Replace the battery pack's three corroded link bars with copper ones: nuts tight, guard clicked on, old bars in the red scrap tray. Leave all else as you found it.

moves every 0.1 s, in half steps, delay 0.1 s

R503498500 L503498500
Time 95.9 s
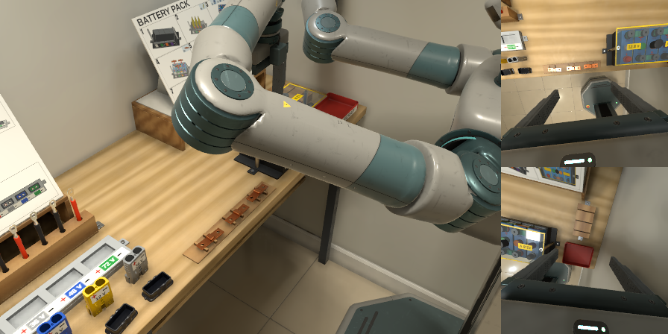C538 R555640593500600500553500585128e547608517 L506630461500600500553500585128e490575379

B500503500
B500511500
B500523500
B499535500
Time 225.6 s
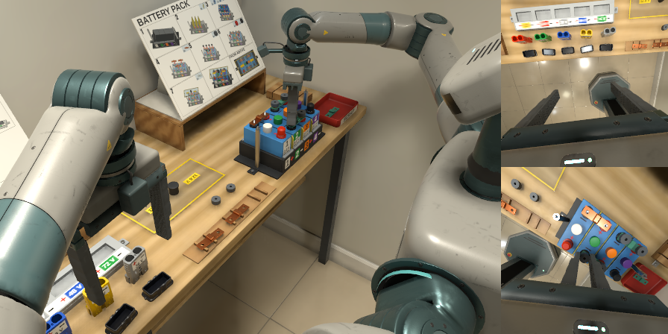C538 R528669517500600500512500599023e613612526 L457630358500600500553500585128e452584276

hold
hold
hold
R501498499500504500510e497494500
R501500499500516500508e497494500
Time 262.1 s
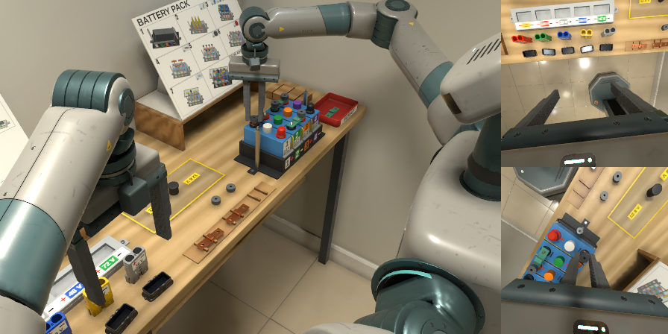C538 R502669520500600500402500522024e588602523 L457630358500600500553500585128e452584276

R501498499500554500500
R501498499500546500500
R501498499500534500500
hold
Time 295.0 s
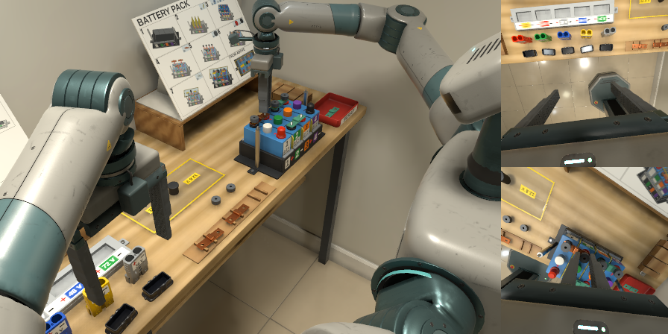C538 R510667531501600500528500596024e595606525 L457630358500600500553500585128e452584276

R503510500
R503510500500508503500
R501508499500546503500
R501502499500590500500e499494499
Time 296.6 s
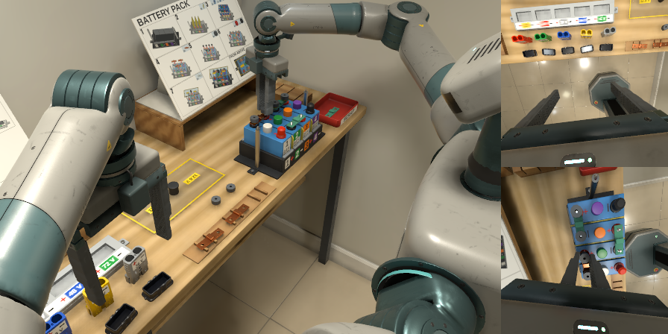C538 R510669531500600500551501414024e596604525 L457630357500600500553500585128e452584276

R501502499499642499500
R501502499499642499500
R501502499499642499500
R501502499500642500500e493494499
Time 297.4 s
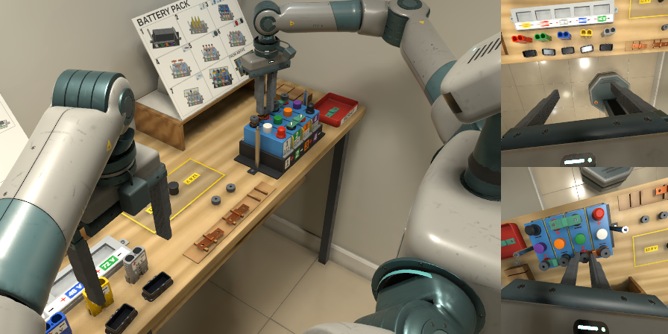C538 R510669531500600500411500455024e595601524 L457630357500600500553500585128e452584276

R501502499500642500500
R501502499501642499500
R501502499501642499500e493486496
R501502499499642499500
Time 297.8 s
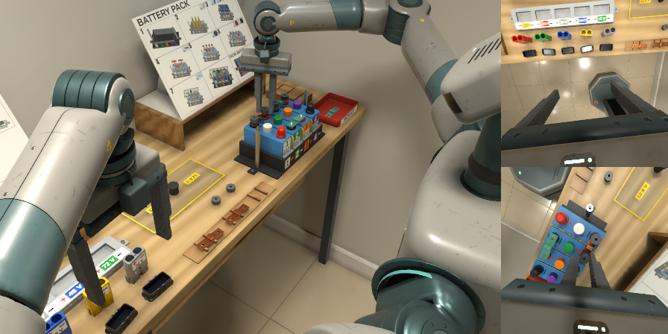C538 R510669531500600500406500534024e596600524 L457630357500600500553500585128e452584276

R501502499499642499500
R501502499499634499500
R501502499499596499500
R501502499499552499500
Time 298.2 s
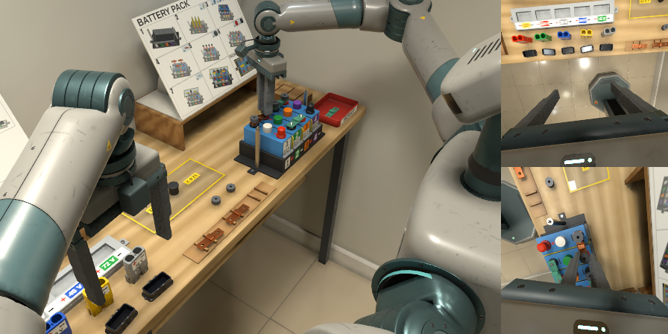C538 R510669531499600500458500591024e596597523 L457630357500600500553500585128e452584276

hold
hold
hold
hold
R501498499499496499510
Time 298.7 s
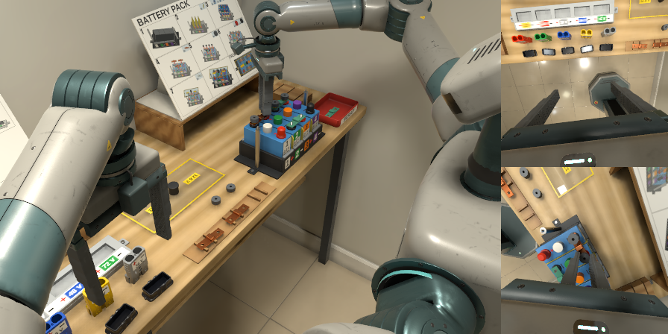C538 R510669531499600500472500596024e596597523 L457630357500600500553500585128e452584276

R501496499499484499507
R501496499500446500500
R503496497500406500500e494504500
R503496497500374500500
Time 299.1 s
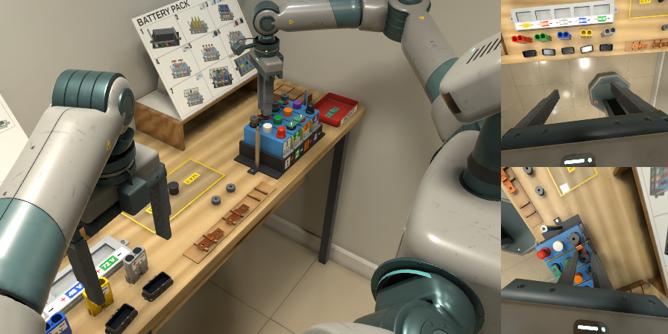C538 R510669531500600500463500593031e595597523 L457630358500600500553500585128e452584276

R501496499500362500500
R501498499499358501500
R501500499499358501500e496508501
R501498499499358501500
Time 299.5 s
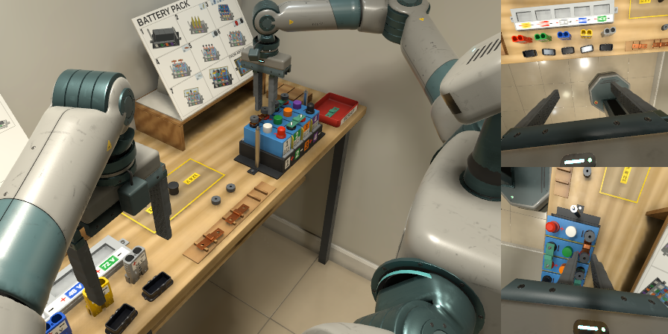C538 R510669531500600500409500542031e595599523 L457630358500600500553500585128e452584276

R501496499501358501500
R501496499501358501500
R501498499500358500500
R501500499500358500500e493510501
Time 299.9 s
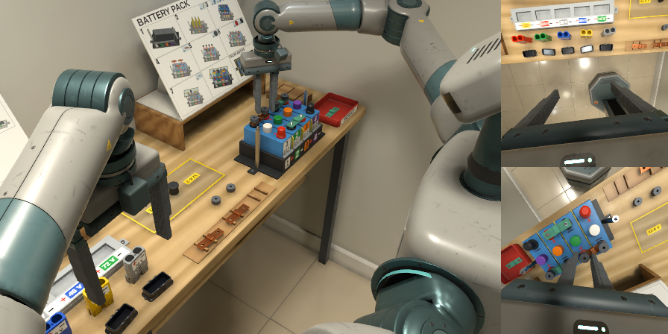C538 R510669531500600500407500462031e595600524 L457630358500600500553500585128e452584276

R501500499499358501500
R501498499499358501500
R501498499499358501500e496510501
R501498499500358500500
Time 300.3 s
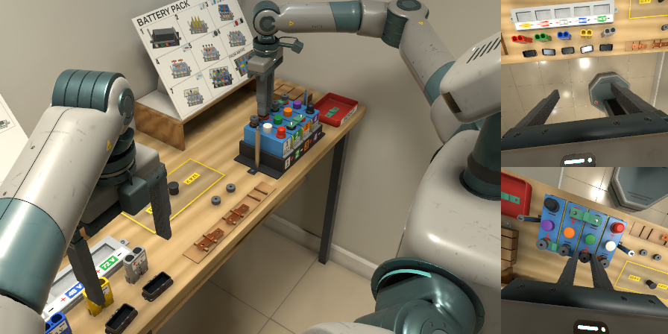C538 R510669531500600500465500406031e595602524 L457630358500600500553500585128e452584276

R501498499500358500500
R501498499500358500500e497506500
R501498499499358501500
R501498499499358501500
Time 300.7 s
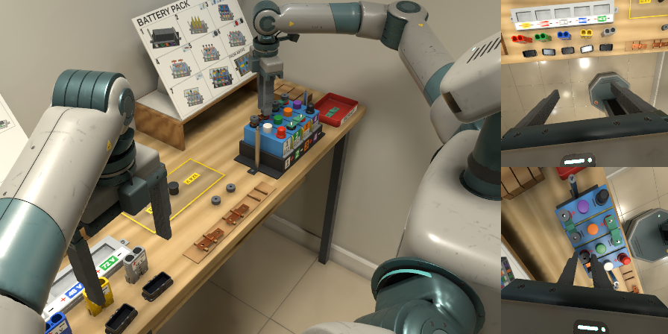C538 R510669531500600500545500411031e595604524 L457630358500600500553500585128e452584276

R501498499500358500500
R501498499500358500500e494504500
R503498497500358500500
R501498499500358500500
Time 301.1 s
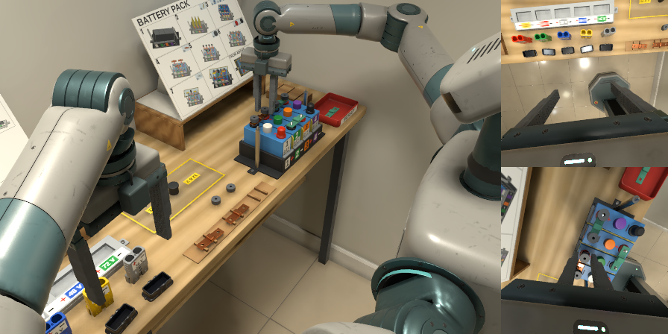C538 R510669531500600500596500472031e595605525 L457630358500600500553500585128e452584276

R501498499500366500500
R501498499500400500500
R501498499500440500469
R501498499500478500500
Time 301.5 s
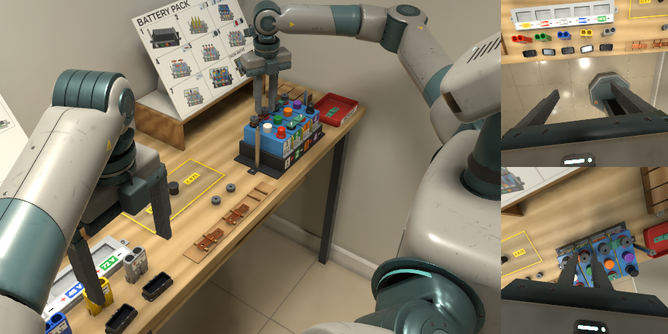C538 R510669531500600500589500546031e595606525 L457630358500600500553500585128e452584276

R501498499500506500500
R501498499500552500500e496494499
R501498499500596500500
R501498499500628500500
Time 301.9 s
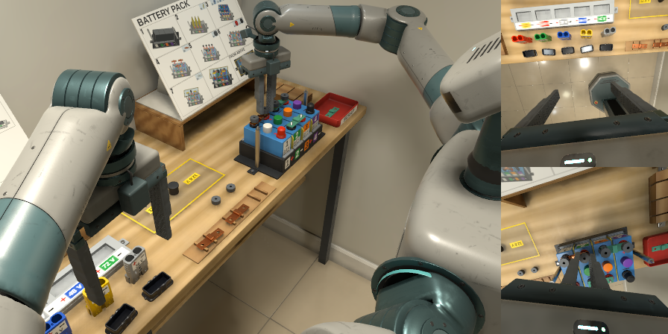C538 R510669531500600500588500548023e595606525 L457630358500600500553500585128e452584276

R501498499500640500500e494488497
R501498499500642500500
R501498499501644499500
R501498499501644499500
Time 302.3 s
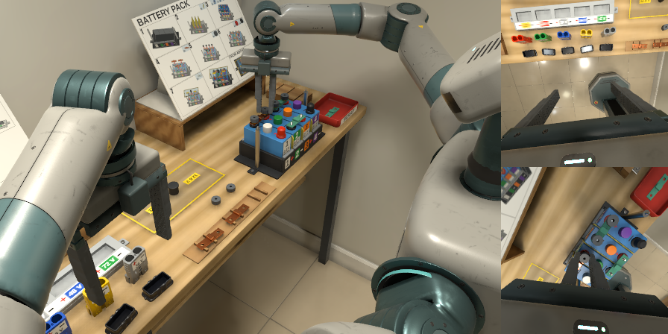C538 R510669531500600500596500474023e596604525 L457630358500600500553500585128e452584276

R501498499501644499500
R501498499500644500500e496494499
R501498499500644500500
R501498499500644500500
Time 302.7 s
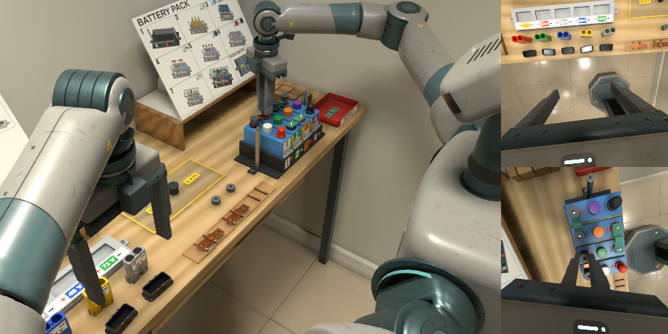C538 R510669531500600500546500411022e595604524 L457630358500600500553500585128e452584276

R501498499501644499500e494488497
R501498499501644499500
R501498499501644499500
R501498499501644499500
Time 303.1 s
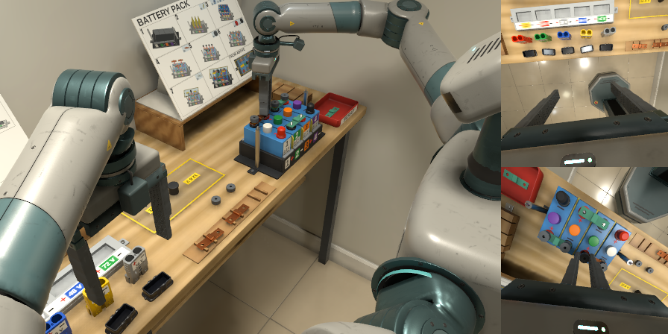C538 R510669531500600500465500406022e595602524 L457630358500600500553500585128e452584276

R501498499501644499500e494492497
R501498499501644499500
R501498499501644499500
R501498499501644499500e493486496
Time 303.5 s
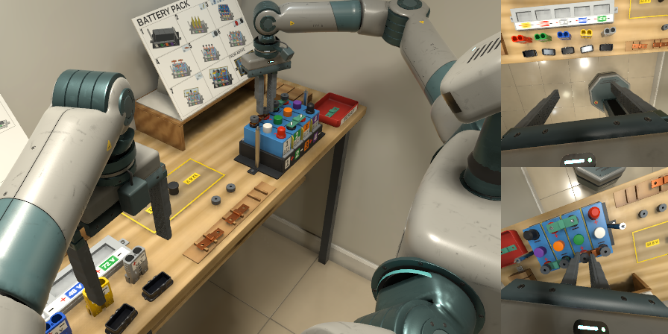C538 R510669531500600500407500463022e596601524 L457630358500600500553500585128e452584276

R501498499500644497500
R501498499500644497500
R501498499500644497500
R501498499499644499500e493486496
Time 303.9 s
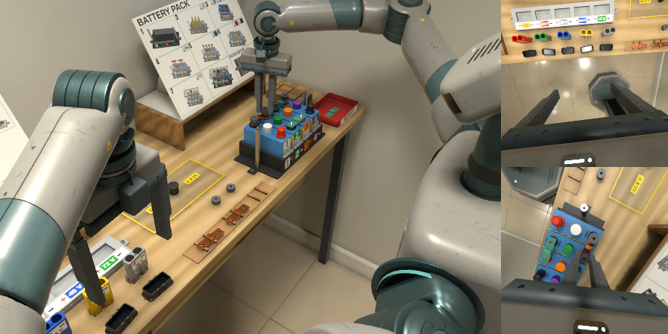C538 R510669531500600500410500544022e596599524 L457630358500600500553500585128e452584276

R501498499500638500500
R501498499500598500500
R501498499499554499500
hold
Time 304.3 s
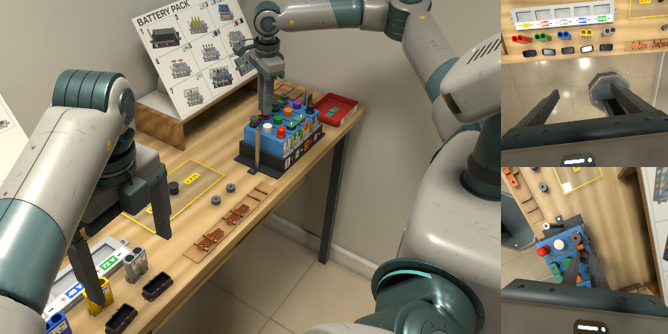C538 R510669531500600500467500594022e595597523 L457630358500600500553500585128e452584276

hold
hold
hold
R501496499500496500510
R501496499500484500509
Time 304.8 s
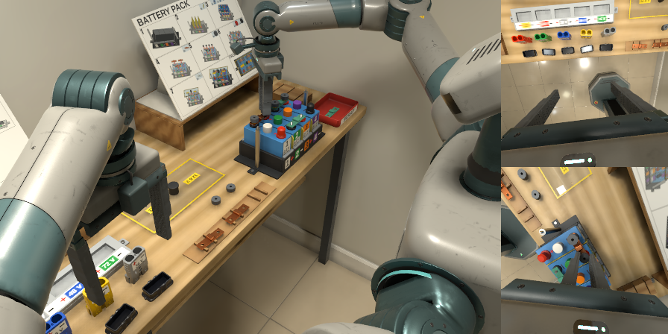C538 R510669531500600500475500597022e595597523 L457630358500600500553500585128e452584276

R503496497500446500500
R503498497500404500500
R503498497500374500500
R501498499499362501500e493508501
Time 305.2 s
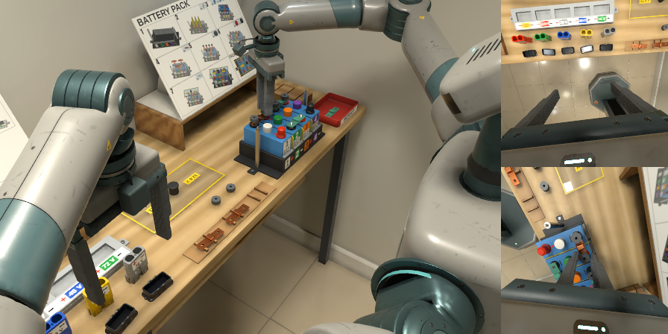C538 R510669531500600500451500587031e595597523 L457630358500600500553500585128e452584276

R501498499499358501500
R501498499500358500500
R501498499500358500500
R501498499500358500500
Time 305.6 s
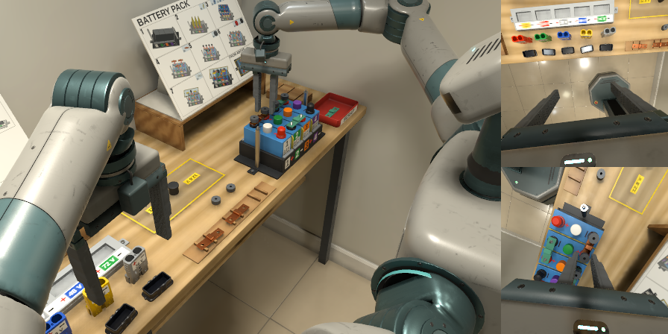C538 R510669531500600500403500525031e595599524 L457630358500600500553500585128e452584276

R503496500499356501500e496508501
R503498500499356501500
R501498499499356501500
R501498499501358501500
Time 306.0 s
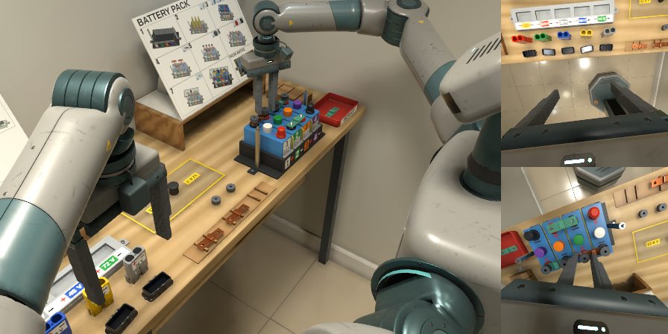C538 R510669531501600500416500446031e595601524 L457630358500600500553500585128e452584276

R501498499501358501500e496508501
R501498499500358500500
R501498499500358500500
R501498499499358501500
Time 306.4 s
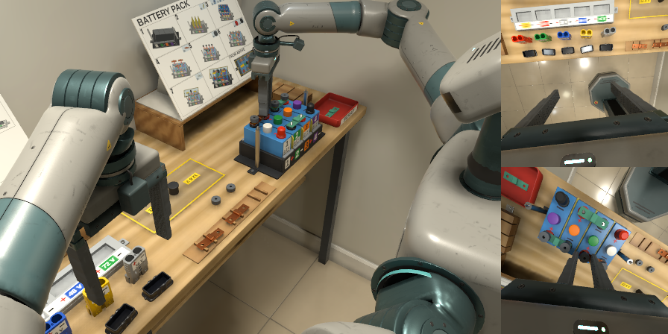C538 R510669531500600501483501401031e595602524 L457630358500600500553500585128e452584276

R501498499499358501500e496510501
R501498499499356501500
R501498499500356500500
R501498499500356500500e494506500
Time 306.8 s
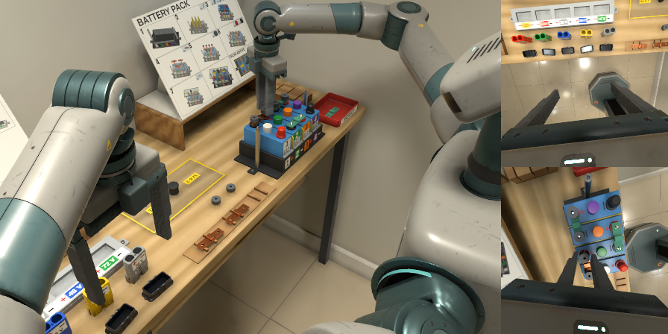C538 R510669531500600500561500421031e596604525 L457630358500600500553500585128e452584276

R501498499500358500500
R501498499500358500500
R501498499500358500500e494504500
R501498499500364500500
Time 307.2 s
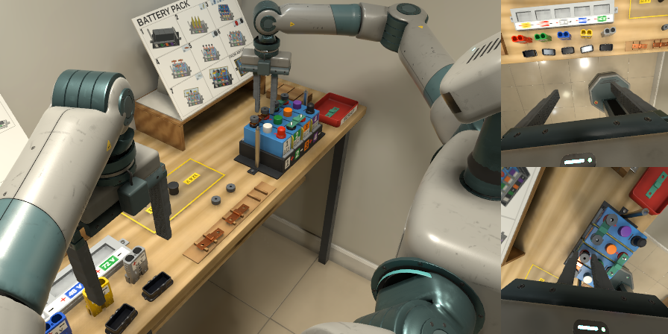C538 R510669531500600500600500491031e596605525 L457630358500600500553500585128e452584276

R501498499500398500500
R501498499500440500469
R501498499500478500500
R501498499500508500500
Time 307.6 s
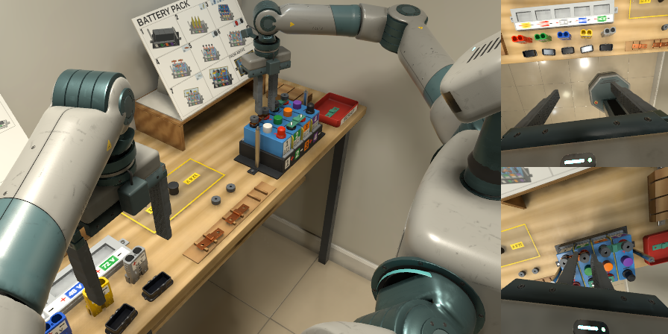C538 R510669531500600500585500553024e595606525 L457630358500600500553500585128e452584276

R501498499500552500500
R501498499500596500500
R501498499500626500500e496494499
R501498499500640500500
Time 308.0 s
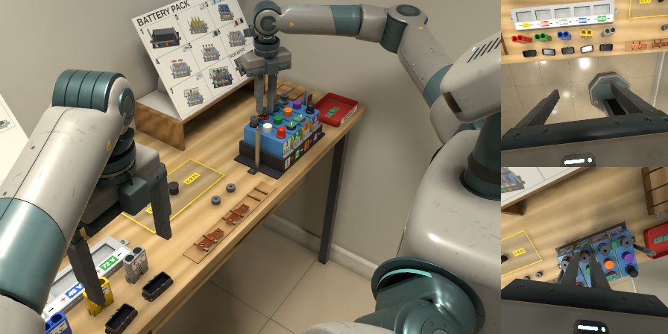C538 R510669531500600500594500533024e595606525 L457630358500600500553500585128e452584276

R501498499501642499500
R501498499501644499500e494490497
R501498499501644499500
R501498499501644499500
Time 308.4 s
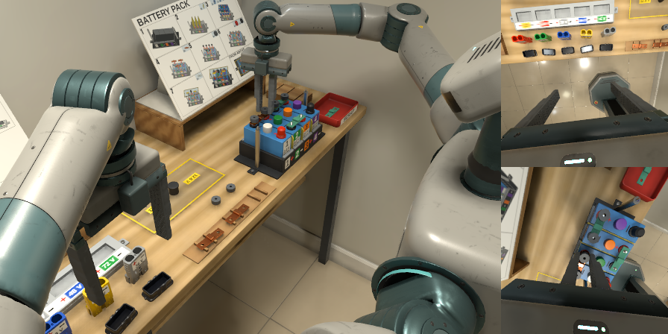C538 R510669531500600500589500454024e596605525 L457630358500600500553500585128e452584276

R501498499500644500500
R501498499500644500500e494490497
R501498499500644500500
R501498499500644500500
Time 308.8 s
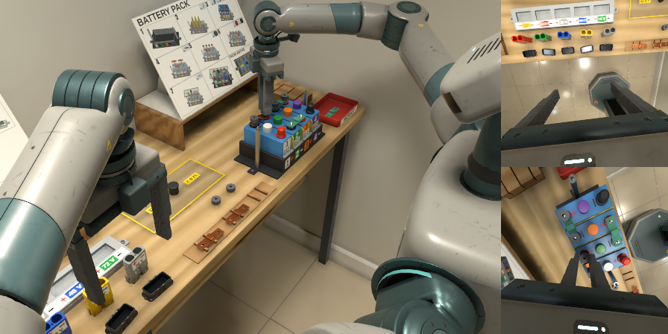C538 R510669531500600500526500403024e596604524 L457630358500600500553500585128e452584276

R501498499500644500500
R501498499500644500500e494488497
R501498499500644500500
R501498499500644500500
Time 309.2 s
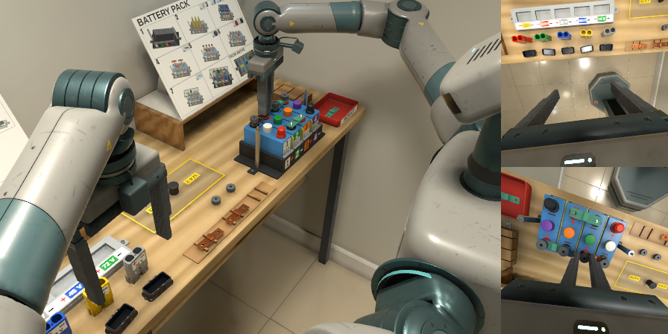C538 R510669531500600500446500416024e596602524 L457630358500600500553500585128e452584276

R501498499500644500500
R501498499500644500500
R501498499499644499500e492490497
R501498499499644499500
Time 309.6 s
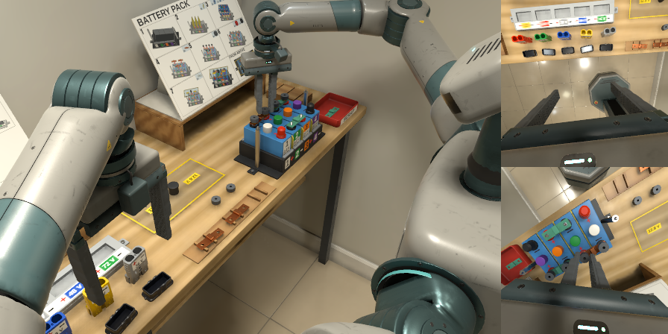C538 R510669531500600500401500483024e596601524 L457630358500600500553500585128e452584276

R501498499500646497500
R501498499501646499500e493486496
R501498499501644499500
R501498499500636497500
